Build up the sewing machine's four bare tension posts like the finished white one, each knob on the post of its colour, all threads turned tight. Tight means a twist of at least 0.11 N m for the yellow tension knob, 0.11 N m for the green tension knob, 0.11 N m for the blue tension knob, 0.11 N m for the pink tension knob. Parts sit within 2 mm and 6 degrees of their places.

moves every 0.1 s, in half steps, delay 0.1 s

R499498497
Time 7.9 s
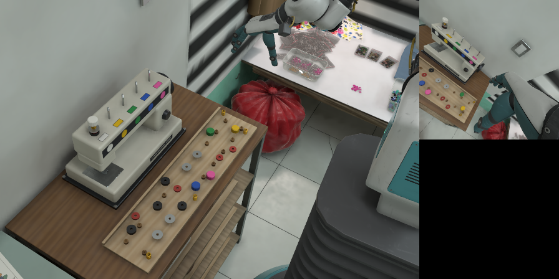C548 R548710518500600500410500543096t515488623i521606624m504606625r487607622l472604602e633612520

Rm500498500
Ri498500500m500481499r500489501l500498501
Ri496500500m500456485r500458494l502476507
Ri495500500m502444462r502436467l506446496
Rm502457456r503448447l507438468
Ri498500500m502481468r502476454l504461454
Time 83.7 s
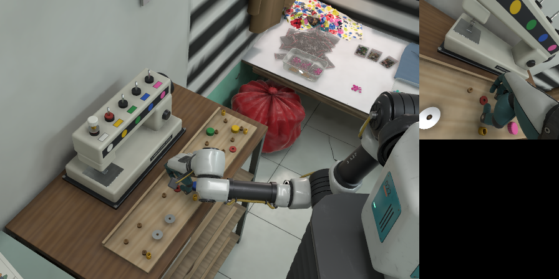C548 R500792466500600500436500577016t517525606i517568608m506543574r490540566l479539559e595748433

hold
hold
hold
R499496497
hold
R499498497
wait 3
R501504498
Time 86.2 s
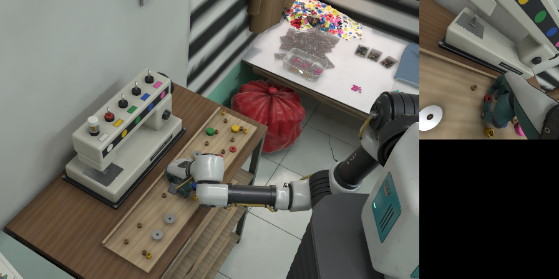C548 R500797466500600500436500577008t518529606i518562608m507544571r490540563l479539557e595748432

R500488500m500500497l500500498
R500472500m500500497r500500497l500500498
R499454497m500500497l500501498
R498430499500498500500
R496412503500494500500m500501498r500501498l500501498
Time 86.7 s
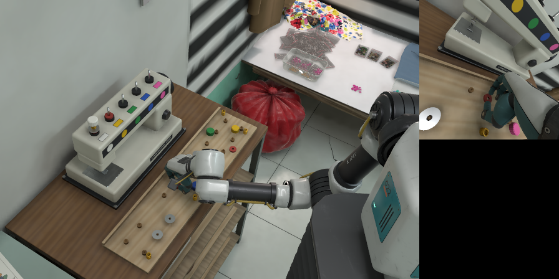C548 R500792466500600500436500577008t518530607i518562608m507544567r490540559l478540554e595748433

R493392510500490500500
R488380514500488500500
R484376518500486500500m500500499r500502499l500501500
R476374524500484500500
R470380532501484498500
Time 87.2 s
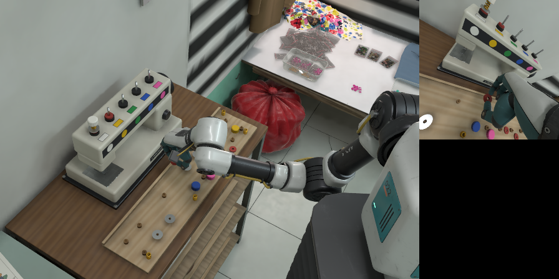C548 R497766469499600500429500571008t518530607i518562608m507544565r490542557l478541552e591745440

R462382539501484498500
R454390546500484500500
R444398552500484500500
R432412561500486500500
R420430567500486500500
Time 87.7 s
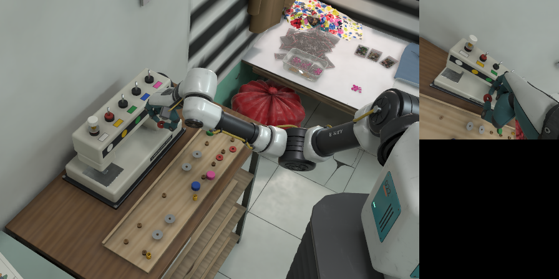C548 R486740480500600500421500561008t518530607i518562608m507544564r490543557l478542552e576734455

R415452568500486500500
R412470565501486503500
R419488557501488503500
R429500544
R448506530502496501500
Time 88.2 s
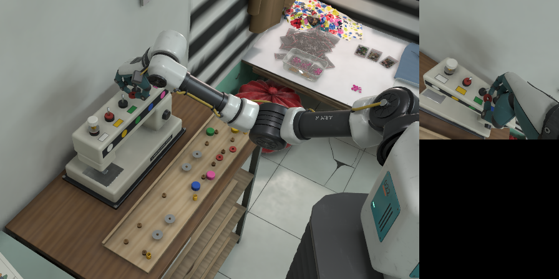C548 R464732497500600499414501551008t518530607i518562608m507544564r490543557l478542552e554716458

R467506519
R484506510
R495506502
hold
R502500496
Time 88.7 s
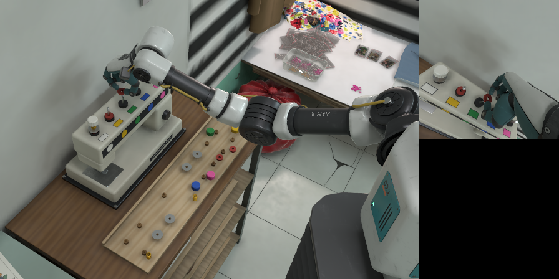C548 R459734500500600500414500551008t518530607i518562608m507544564r490543557l478542552e550712457

hold
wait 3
R505496498
hold
hold
hold
